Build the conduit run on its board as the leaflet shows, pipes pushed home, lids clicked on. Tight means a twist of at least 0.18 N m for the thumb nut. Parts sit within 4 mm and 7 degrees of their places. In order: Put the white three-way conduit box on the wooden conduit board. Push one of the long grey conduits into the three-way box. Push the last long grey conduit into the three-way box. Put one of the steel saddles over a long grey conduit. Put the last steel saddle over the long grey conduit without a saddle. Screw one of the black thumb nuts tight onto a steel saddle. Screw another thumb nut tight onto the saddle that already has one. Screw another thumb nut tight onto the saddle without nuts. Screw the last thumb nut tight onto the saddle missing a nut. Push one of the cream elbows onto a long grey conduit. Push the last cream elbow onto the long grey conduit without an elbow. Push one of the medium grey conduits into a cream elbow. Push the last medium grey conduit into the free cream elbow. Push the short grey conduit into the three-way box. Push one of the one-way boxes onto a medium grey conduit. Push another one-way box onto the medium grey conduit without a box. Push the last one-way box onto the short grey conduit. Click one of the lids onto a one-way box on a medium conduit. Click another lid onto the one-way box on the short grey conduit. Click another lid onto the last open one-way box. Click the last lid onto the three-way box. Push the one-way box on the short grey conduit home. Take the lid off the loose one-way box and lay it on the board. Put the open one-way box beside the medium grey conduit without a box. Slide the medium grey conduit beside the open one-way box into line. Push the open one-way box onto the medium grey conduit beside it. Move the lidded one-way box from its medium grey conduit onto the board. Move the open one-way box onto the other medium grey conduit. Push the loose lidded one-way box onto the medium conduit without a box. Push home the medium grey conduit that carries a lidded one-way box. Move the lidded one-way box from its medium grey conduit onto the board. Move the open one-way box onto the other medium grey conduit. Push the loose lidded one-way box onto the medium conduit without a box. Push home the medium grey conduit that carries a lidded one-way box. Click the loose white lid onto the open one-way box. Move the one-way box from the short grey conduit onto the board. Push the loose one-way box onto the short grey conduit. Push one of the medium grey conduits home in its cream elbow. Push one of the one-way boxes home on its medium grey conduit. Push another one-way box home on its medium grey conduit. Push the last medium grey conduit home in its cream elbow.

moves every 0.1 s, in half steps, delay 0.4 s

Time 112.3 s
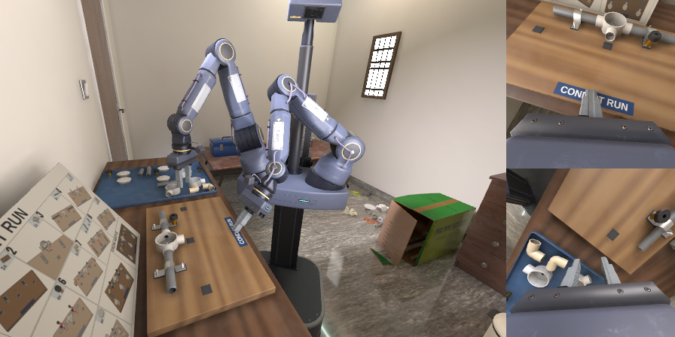C521 R438599455500600499475499403039e470481494 L491615400444573461442499582000e529510471

R492494607502430501500
R493494605502430501500e539532601
R493496605502430501500e542542603
R492496607503430499500e549550599
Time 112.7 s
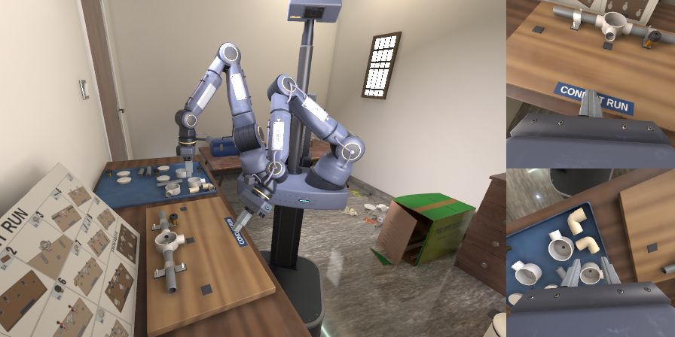C521 R437599479500600499528499404039e476483516 L491615400444573461442499582000e529510471

R492496612503430499500e554556593
R493494610502428501500e556560585
R492494607502430501500e553560574
R494500595502438501500e542556557
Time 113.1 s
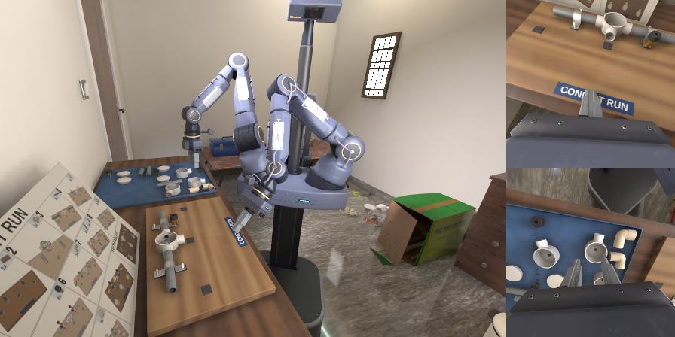C521 R436598505500600499577499436039e487492538 L491615400444573461442499582000e529511471

R494510579503450499500e527548542
R496532550502468501500
R498550520502486501500
R500546504
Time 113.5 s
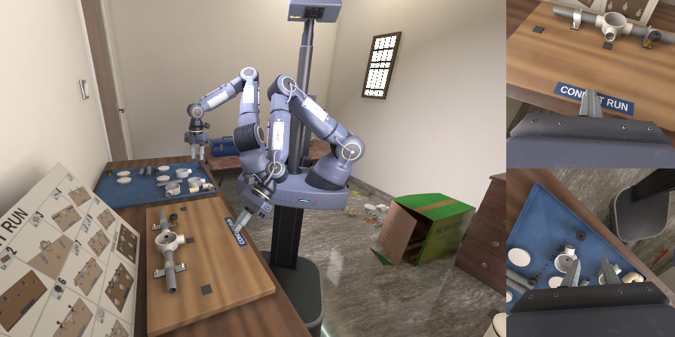C521 R435598526500600499598500480039e499505554 L491615400444573461442499582000e529511471

R498528499
R499514497502500501500
R501508498
hold
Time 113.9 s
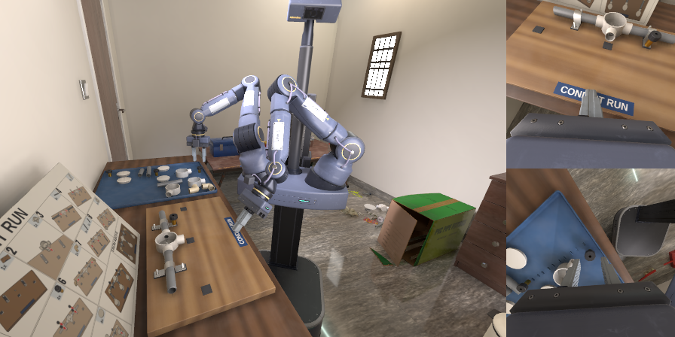C521 R434607531500600499599500490039e498511559 L491615400444573461442500582000e529511471

hold
hold
hold
hold
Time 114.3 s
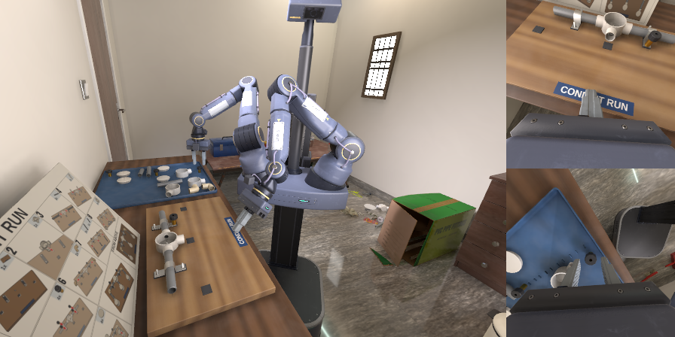C521 R434609531500600500599500490039e496512559 L491615400444573461442499582000e529511471

R501500498
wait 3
R502512496
R501526494
R500524496
R501514498
R503506499
R504504497
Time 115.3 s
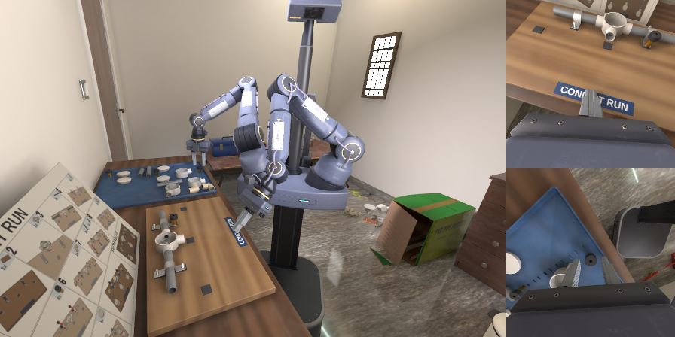C521 R434612531500600500600500490039e494513560 L491615400444573461442499582000e529511471

hold
hold
R500498500500500500461
hold
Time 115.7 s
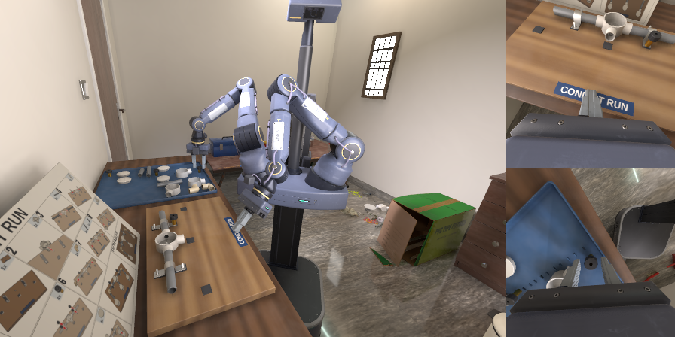C521 R434615531500600500599500490039e493514561 L491615400444573461442499582000e529511471

hold
hold
hold
hold
hold
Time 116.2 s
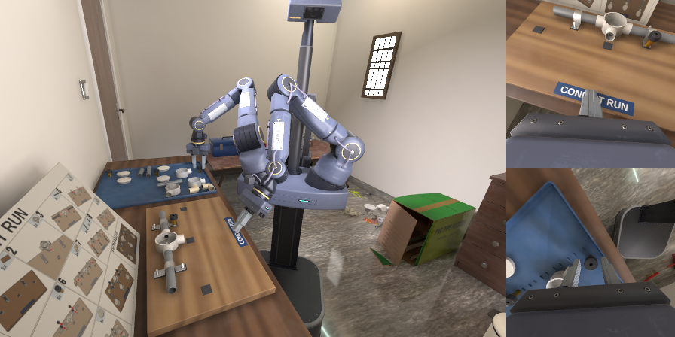C521 R434615531500600500599500490027e493514561 L491615400444573461442499582000e529511471

hold
R502472496
R504446497e526482489
R503430499e533480489
R501428498e533480486
R501442498
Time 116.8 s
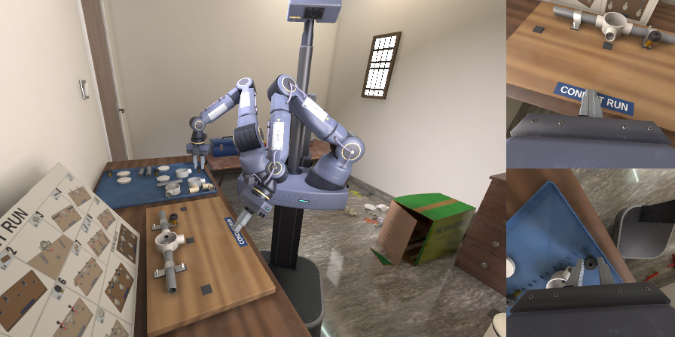C521 R434612531500600500600500490026e494512560 L491615400444573461442500581000e529511471

R501460498
R501476498
R501488498
R501494498
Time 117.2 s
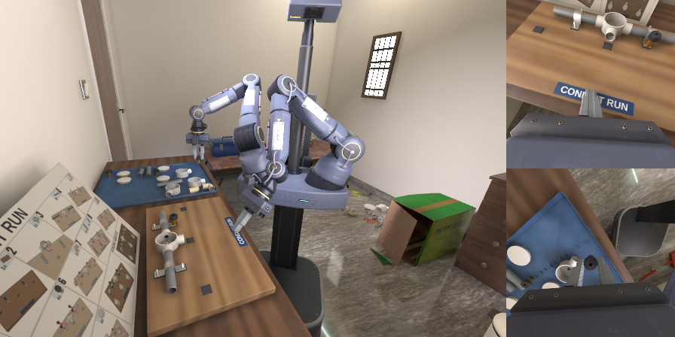C521 R434597531500600500599500490026e501508557 L491615400444573461442499581000e529511471

hold
hold
hold
R501498498
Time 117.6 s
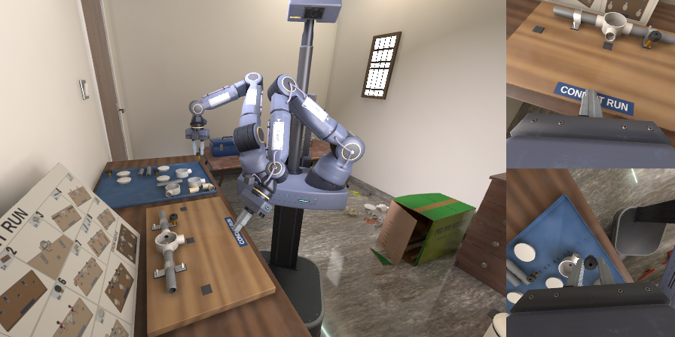C521 R434595531500600500600500490026e502507556 L491615400444573461442499581000e529511471

R497492496
R490480493500496500500e491488491
R484466487500494500500e487478482
R479456480500492500500e483470473
R475448471500488500500e479464463
R472444460500486500500e475458457
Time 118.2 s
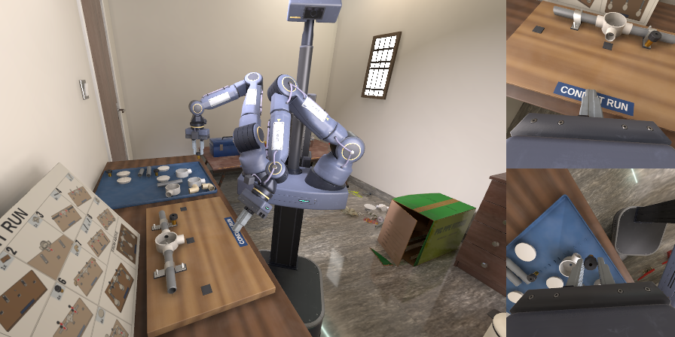C521 R433594530500600500600500490026e502506555 L491615400444573461442499581000e529511471

R470442450500482500500e472452446
R471446441500480500500e472450435
R472452430500478500500e470448425
R474458418500476500500e469450415
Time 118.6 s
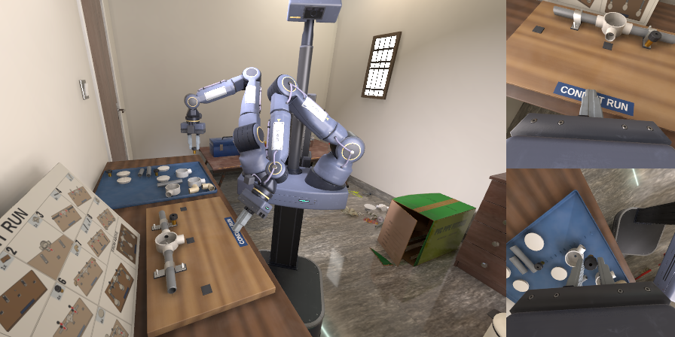C521 R427582524500600500600500499026e497498548 L491615400444573461442499581000e529511471

R477470408499472502500e470454409
R481484396499468502500e469460401
R487498390500468500500e466468404
R493514391500470500500e464480415
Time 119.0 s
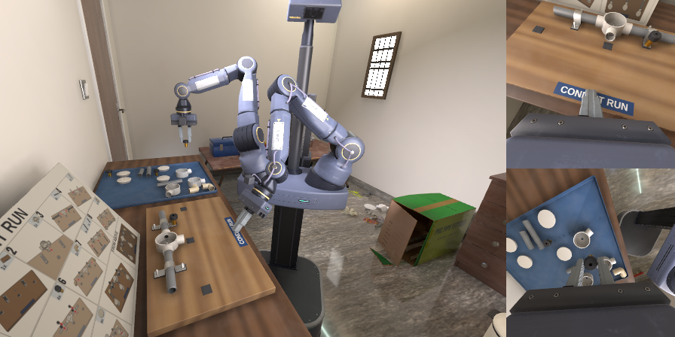C521 R420572510500600500599500516026e491487532 L491615400444573461442499581000e529511471

R500524400498472499500e466488432
R507530411498474499500e468496446
R512534415499476502500e470500454
R515536422499480502500e471502461
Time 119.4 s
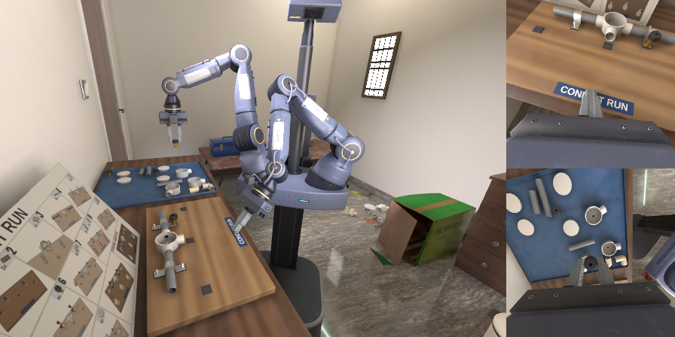C521 R416571487500600501592500539026e483480512 L491615400444573461442499581000e529510471

R519538428500482500500e468504467
R522538435498482499500
R523536442497484501500
R522532446499488502500
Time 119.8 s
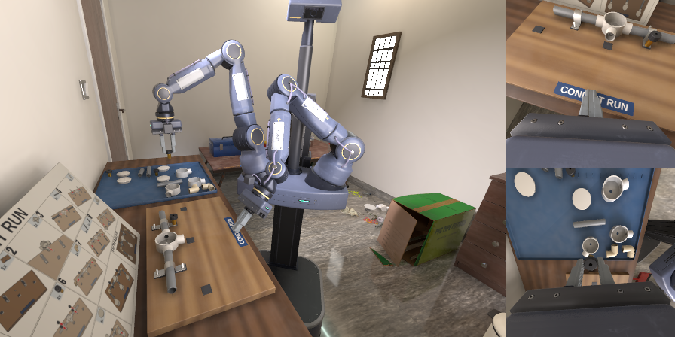C521 R417578470500600500585500553026e476480501 L491615400444573461442499582000e529510471

R522528455500490500500
R519522465500490500500
R514516474e481508492
R511510483500496500500
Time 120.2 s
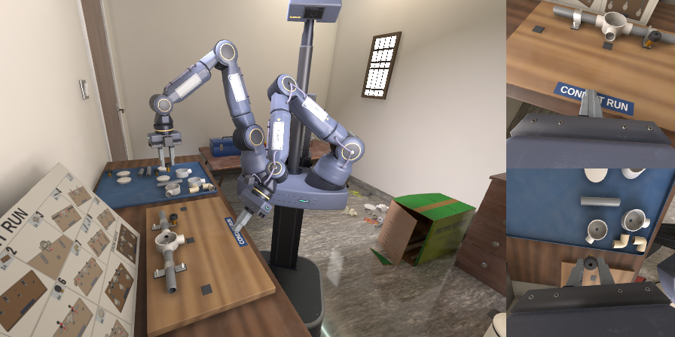C521 R422587455500600500577500564026e469482496 L491615400444573461442499582000e529510471

hold
hold
hold
hold
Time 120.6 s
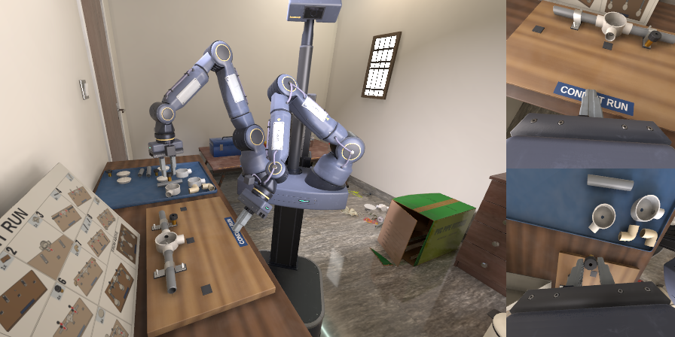C521 R424591449500600500574500568026e465483493 L491615400444573461442499582000e529510471

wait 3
R504500480500482500500
R506500455500462500500
R506500435500448500500
R507500424499438502500
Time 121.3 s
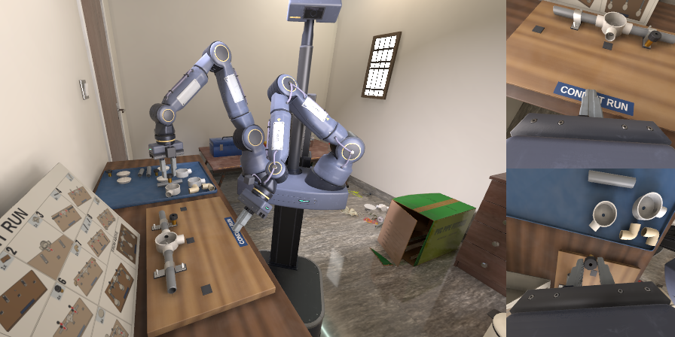C521 R424591449500600500573500568026e465483493 L491615400444573461442499582000e529510471

R508500418499432502500
R507500415500432500500
R508500418500434500500
R508500418498432499500
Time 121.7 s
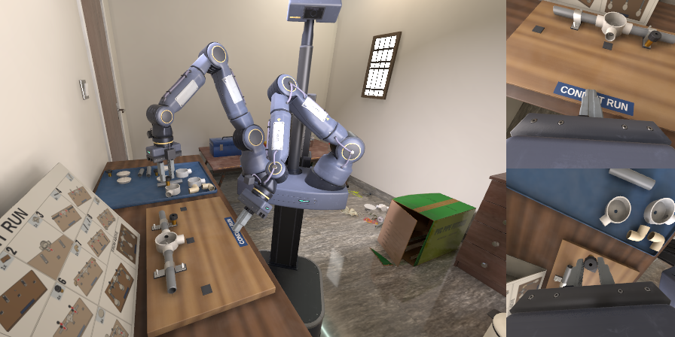C521 R425592436500600500544500590026e460486488 L491615400444573461442499582000e529510471

R507500420497434501500
R506502421499436502500
R507508433499444502500
R505518448500458500500
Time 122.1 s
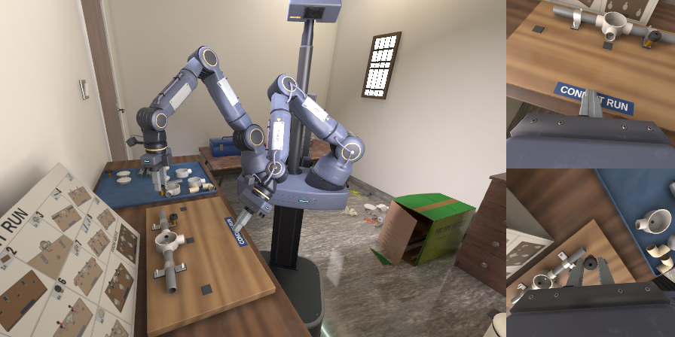C521 R426592418500600500494500600026e452491478 L491615400444573461442499582000e529510471

R504538472500476500500
R503552490
R503544499
R502526501
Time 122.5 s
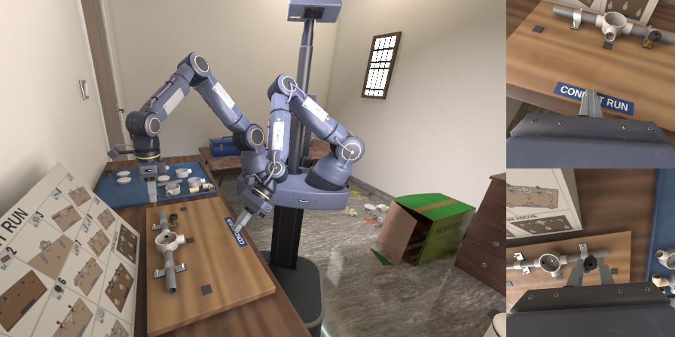C521 R426594403500600500454500589026e446498469 L491615400444573461442499582000e529510471

R502512501
hold
R502500501
hold
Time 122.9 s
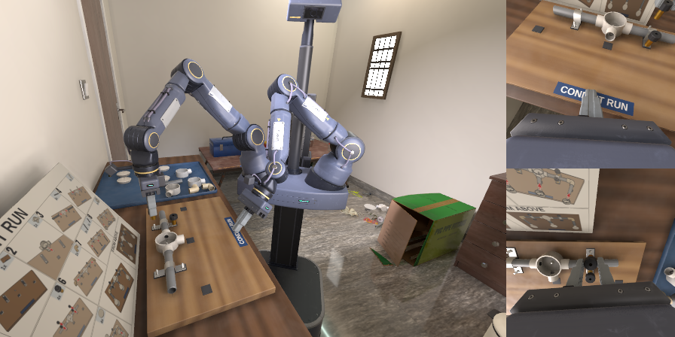C521 R427603401500600500451500587026e444502465 L491615400444573461442499582000e529510471

hold
hold
R502498501
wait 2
R502508501
R502516501498498499500
R502518501
R502516501500500500500e489512499
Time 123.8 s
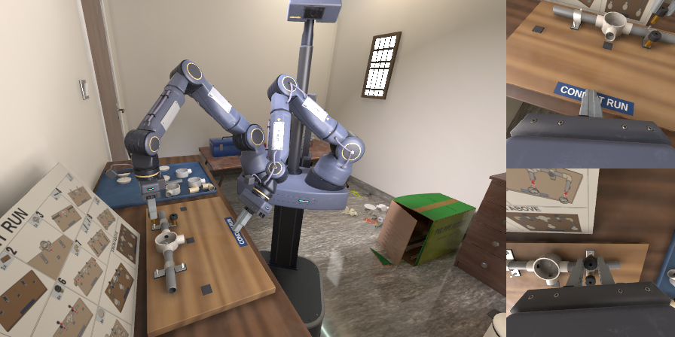C521 R427604402500600500451500587026e443502465 L491615400444573461442499582000e529510471

R502512501
hold
R502500501
hold
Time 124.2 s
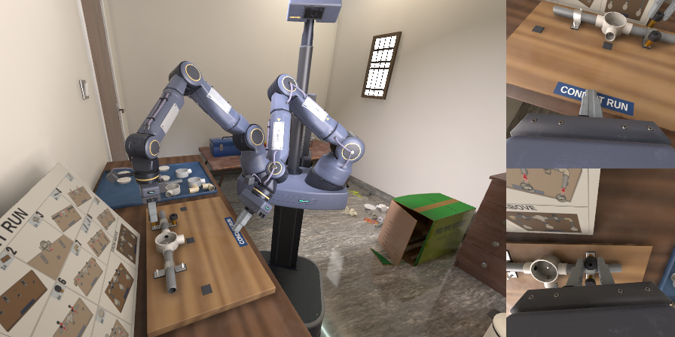C521 R426608402500600500450500587026e442504464 L491615400444573461442499582000e529510471

hold
R502500501500542500500
R502500501500586500500
R502500501502602501500
R502500501502602501500
R502500501500604500500
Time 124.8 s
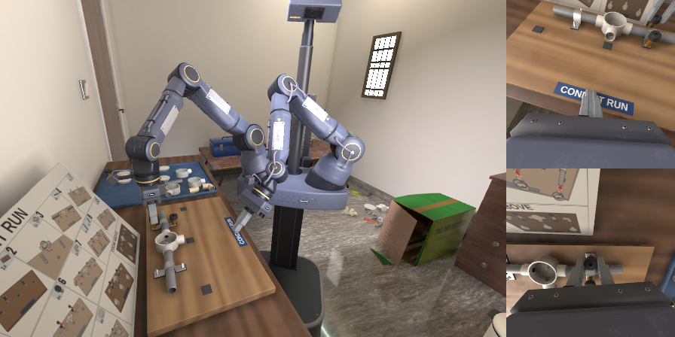C521 R427609402500600500461501592026e442504464 L491615400444573461442499582000e529510471

R502500501500602500500
R502500501500602500500
R502500501500602500500
R502500501500604500500
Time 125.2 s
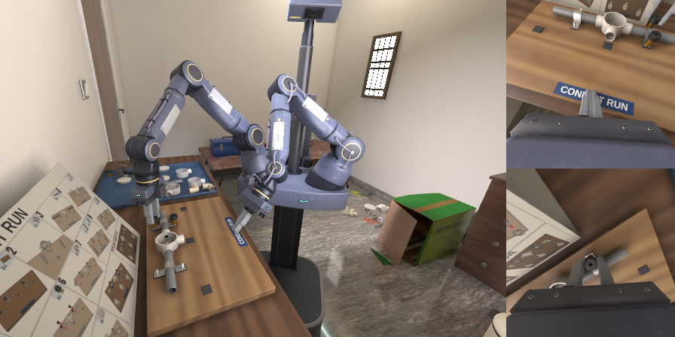C521 R427609402500600500527500596026e446502461 L491615400444573461442499582000e529510471

R502500501500604500500
R502500501500602500500
R502500501500604500500
R502500501500602500500
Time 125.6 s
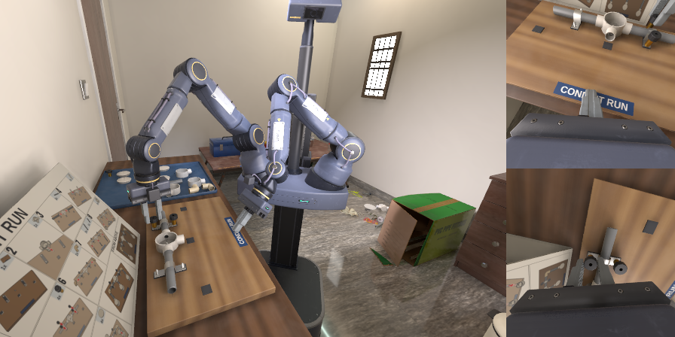C521 R427609402500600499591500541026e450500458 L491615400444573461442499582000e529510471

R502500501500604500500
R502500501500602500500
R502500501500604500500
R502500501500604500500
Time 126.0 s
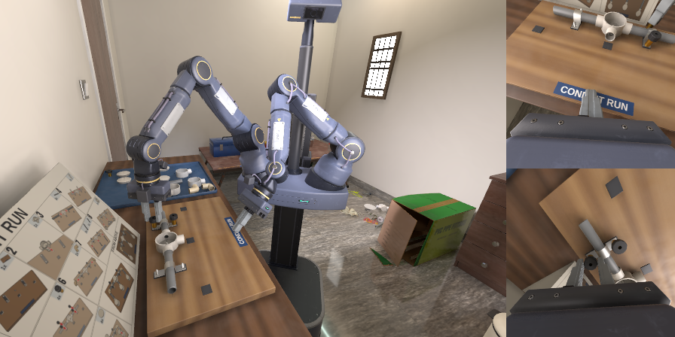C521 R427609402500600500594500465026e455499454 L491615400444573461442499582000e529510471

R502500501500602500500
R502500501500602500500
R502500501498604499500
R502500501498602499500
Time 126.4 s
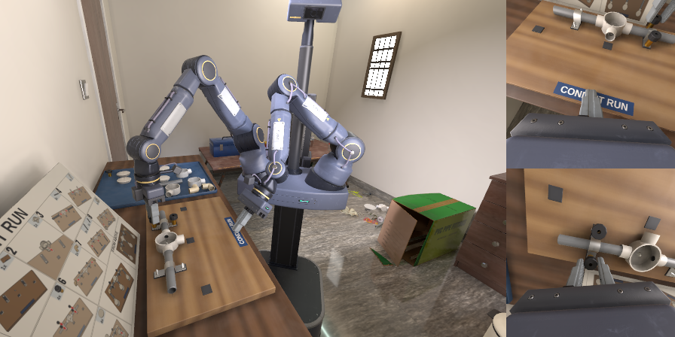C521 R427609402500600500551500414026e460498450 L491615400444573461442499582000e529510471

R502500501500604500500
R502500501499604502500
R502500501499602502500
R502500501500602500500
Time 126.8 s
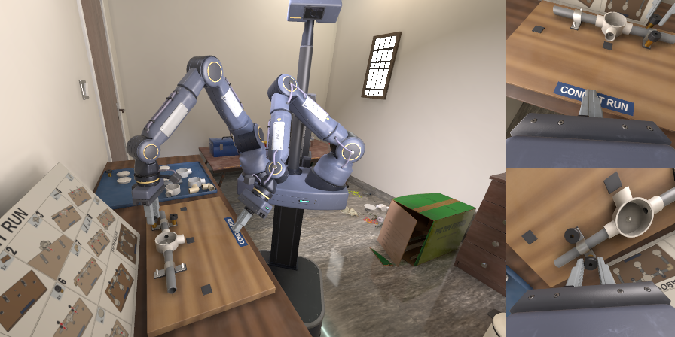C521 R427609402500600500468500405026e465498446 L491615400444573461442499582000e529510471

R502500501500602500500
R502500501499604502500
R502500501500598500510
R502500501500570500508
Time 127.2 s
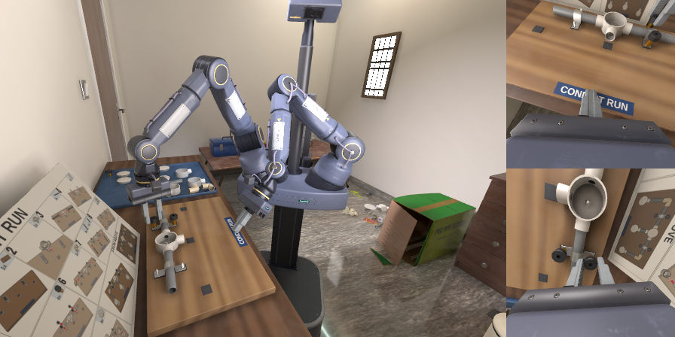C521 R427609402500600500415500447026e471498441 L491615400444573461442499582000e529510471

R502500501501540503500
R502500501500516500500
R502500501500504500500
hold
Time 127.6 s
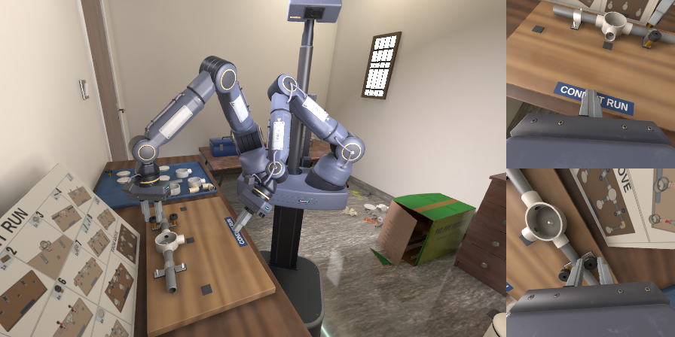C521 R427609402500600500401500517026e476500436 L491615400444573461442499582000e529510471

hold
hold
hold
R502498501500456500500
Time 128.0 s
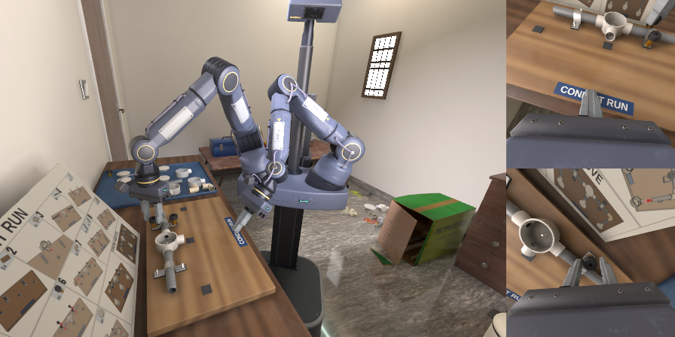C521 R427609402500600500404500529034e477501435 L491615400444573461442499582000e529510471

R502498501500410500500
R501498503500396500500
R502498501500394500500
R502500501500392500500
R502498501500394500500
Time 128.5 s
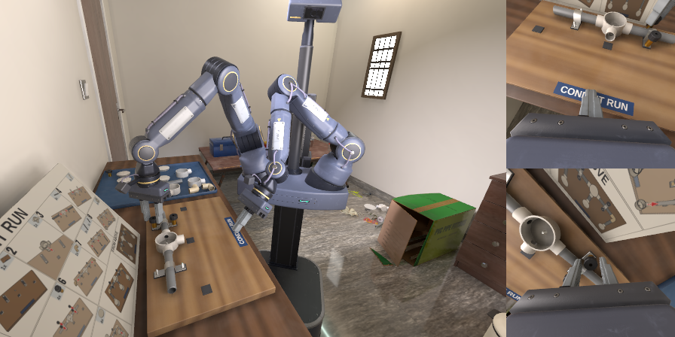C521 R427609402500600500400500506034e474500438 L491615400444573461442499582000e529510471

R504498502500394500500
R503498499500392500500
R502500501500392500500
R502498501500394500500
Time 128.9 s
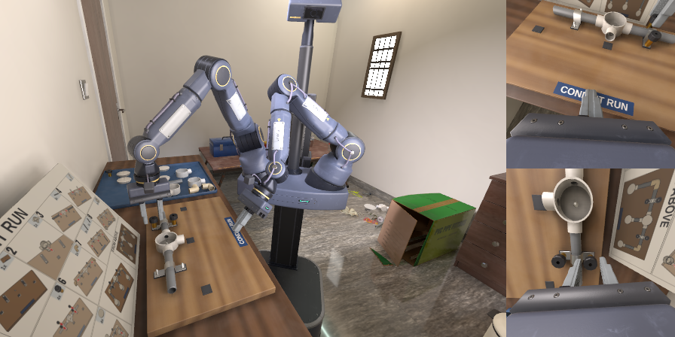C521 R426609402500600500426500432034e468498443 L491615400444573461442499582000e529510471

R502498501500394500500
R502498501500394500500
R502498501500394500500
R504498502500392500500
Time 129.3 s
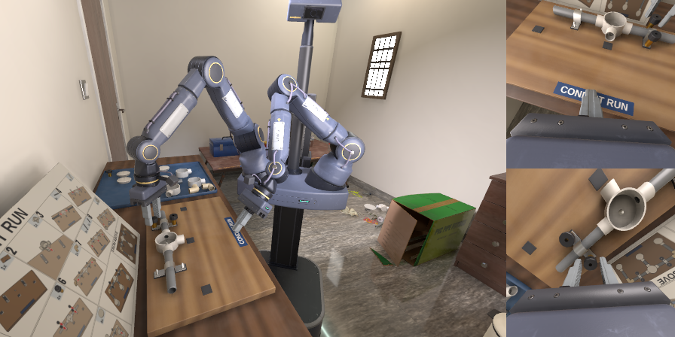C521 R426609402500600500499500400034e462498448 L491615400444573461442499582000e529510471

R502498501500392500500
R502500501500394500500
R502500501500392500500
R502498501500392500500
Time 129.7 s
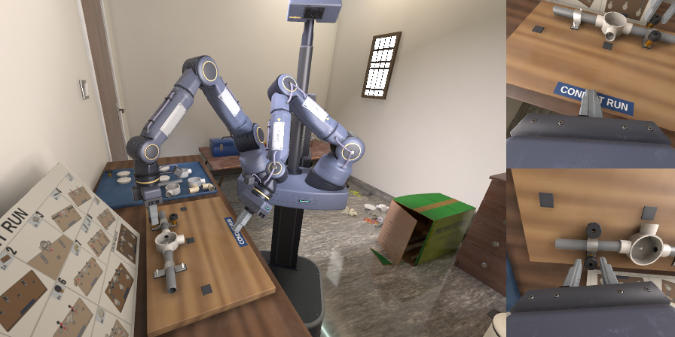C521 R427609402500600500578500438034e457498452 L491615400444573461442499582000e529510471

R503498499500394500500
R503498499500392500500
R504500502500392500500
R502498501500394500500
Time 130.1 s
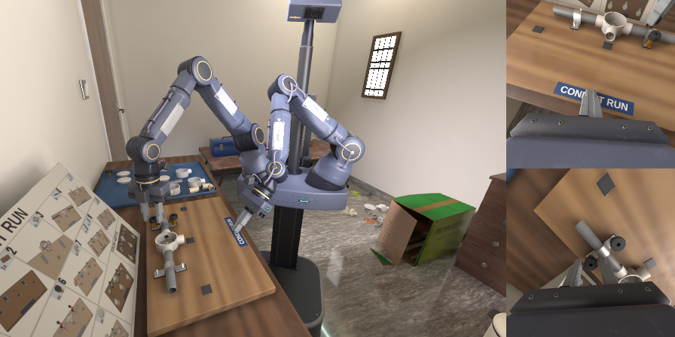C521 R426609402500600500600500503034e452500456 L491615400444573461442499582000e529510471

R502498501499392502500
R502498501499390502500
R502500501500390500500
R502500501500398500489
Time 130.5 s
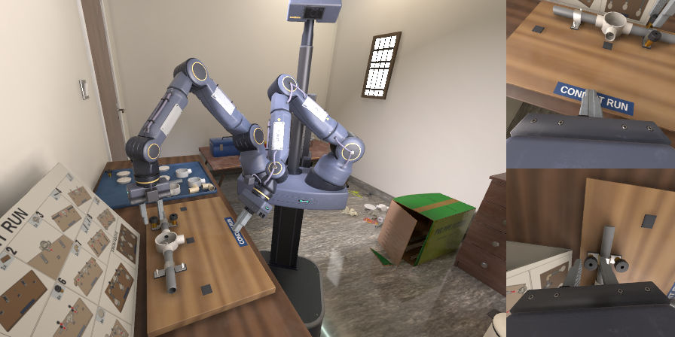C521 R427609402500600500560500580034e447501459 L491615400444573461442499582000e529510471

R502498501500428500500
R504498502500468500500
R502498501500528500500
R502500501500580500500
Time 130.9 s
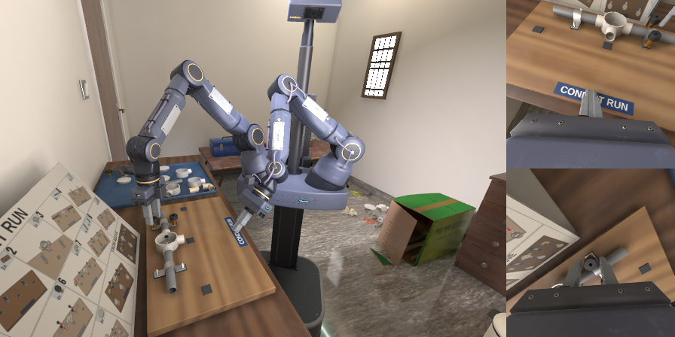C521 R426609402500600500483500599034e443504462 L491615400444573461442499582000e529510471

R502500501500604500500
R502500501500608500495
R502500501500610500500
R502500501500608500500
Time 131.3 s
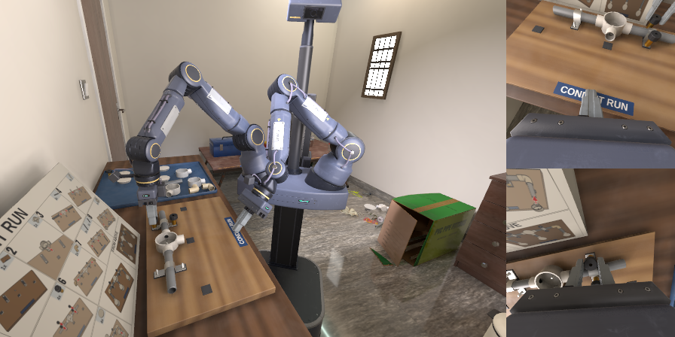C521 R426609402500600500487500599026e444503462 L491615400444573461442499582000e529510471

R502500501500606500500
R502500501500606500500
R502500501500608500500
R502500501500610500500
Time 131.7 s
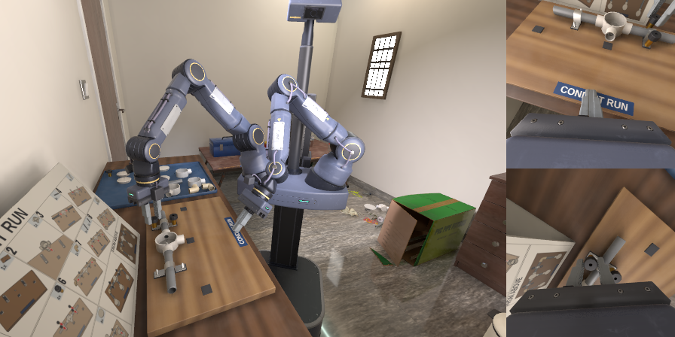C521 R426609402500600500571500571026e448501459 L491615400444573461442499582000e529510471

R502500501500608500500
R502500501500606500500
R502500501500608500500
R502500501500608500500
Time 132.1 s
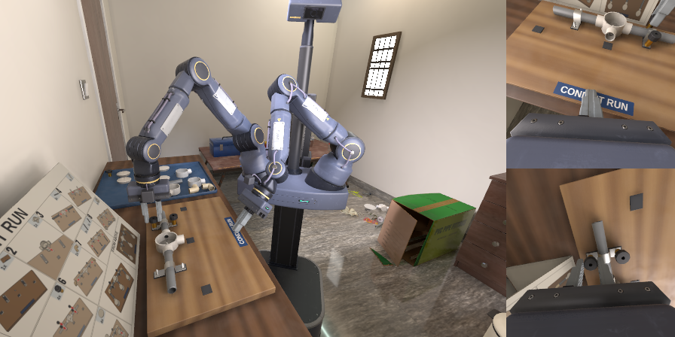C521 R427609402500600500600500508026e453499455 L491615400444573461442499582000e529510471

R502500501500606500500e517498486
R502500501500606500500
R502500501500606500500
R502500501500606500500
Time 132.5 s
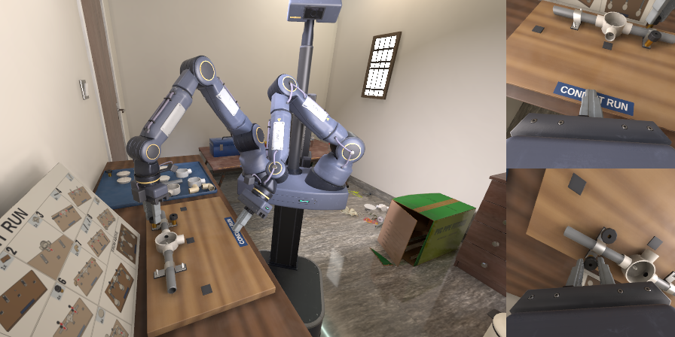C521 R427609402500600500567500426026e458498451 L491615400444573461442499582000e529510471

R502500501500608500500
R502500501500608500500
R502500501500606500500
R502500501499608502500
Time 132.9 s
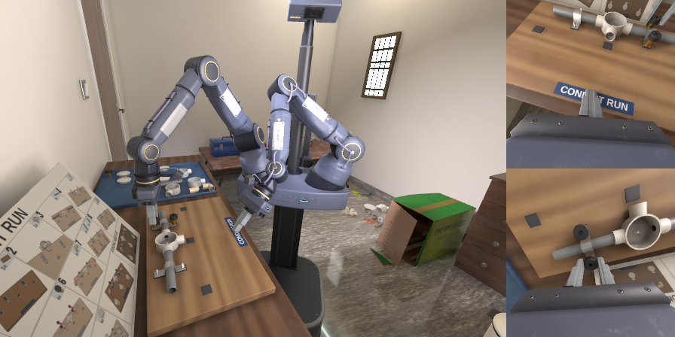C521 R427609402500600500494500400026e462498447 L491615400444573461442499582000e529510471

R502500501500608500500
R501500503500608500500
R501500503500608500500
R501500503502600501510
